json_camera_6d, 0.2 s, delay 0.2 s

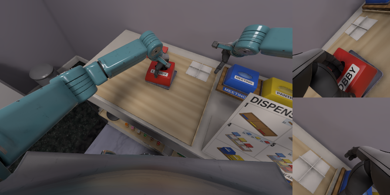R 358 -170 584, -2 46 89, 52 -76 40, 96, tips 15 -25 115, 21 119 114, 4 122 113. L 74 -138 635, -6 58 81, -55 66 -51, 57, tips 14 -5 123, 21 -79 125, 4 -76 128. Base. Camera 565, 0 -51 -86
{"right": {"position": [0.358, -0.170, 0.584], "rotation": [-0.856, -0.467, 0.223, 0.517, -0.757, 0.400], "gripper": 0.096, "thumb": [0.015, -0.025, 0.115], "index": [0.021, 0.119, 0.114], "middle": [0.004, 0.122, 0.113]}, "left": {"position": [0.074, -0.138, 0.635], "rotation": [0.833, 0.477, -0.280, -0.550, 0.662, -0.509], "gripper": 0.057, "thumb": [0.014, -0.005, 0.123], "index": [0.021, -0.079, 0.125], "middle": [0.004, -0.076, 0.128]}, "base": [0.000, 0.000, 0.000]}

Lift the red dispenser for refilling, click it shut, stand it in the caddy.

{"right": {"position": [0.258, -0.173, 0.598], "rotation": [-0.864, -0.446, 0.232, 0.503, -0.757, 0.418], "gripper": 0.096, "thumb": [0.015, -0.031, 0.112], "index": [0.021, 0.123, 0.112], "middle": [0.004, 0.124, 0.113]}, "left": {"position": [0.004, -0.145, 0.598], "rotation": [0.772, 0.544, -0.328, -0.634, 0.627, -0.453], "gripper": 0.058, "thumb": [0.015, -0.005, 0.124], "index": [0.021, -0.079, 0.125], "middle": [0.004, -0.078, 0.126]}, "base": [0.000, 0.000, 0.000]}
